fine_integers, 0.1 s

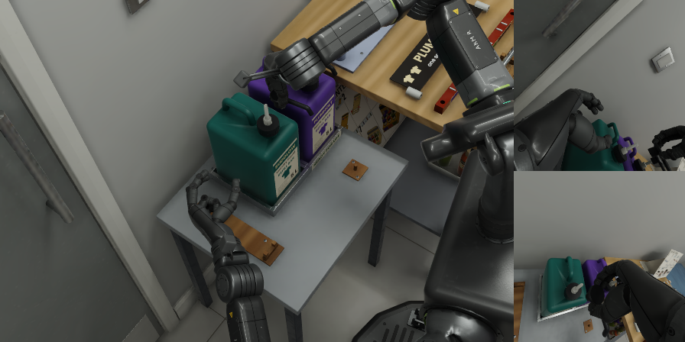R 519 -224 388, 3 0 -100, 63 -78 2, 35, tips 15 20 124, 24 69 125, 7 70 125, -10 42 58, -21 41 53. L 562 -14 330, 13 -99 0, -99 -13 0, 50, tips 15 -14 124, 24 -79 126, 6 -80 126, -10 -40 66, -21 -39 60. Base. Camera 127 541 1397, 29 -47 -83, -91 -41 -8
51945,-22432,38813,29517,10456,480,3454,1475,2041,12433,2372,6944,12511,650,7046,12532,-979,4211,5806,-2124,4112,5271,56171,-1379,33017,13051,-11454,13015,5017,1504,-1420,12435,2356,-7922,12557,647,-7952,12551,-999,-4032,6581,-2121,-3937,5951,0,0,0

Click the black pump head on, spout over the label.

54906,-22714,39034,30098,8286,592,1867,1574,3338,12233,2270,6343,12410,651,6496,12333,-993,4235,5753,-2130,4114,5242,56197,-1350,32986,13053,-11452,13007,5040,1510,-1381,12427,2353,-7899,12554,643,-7928,12547,-1005,-4021,6573,-2089,-3942,5962,21,-5,1
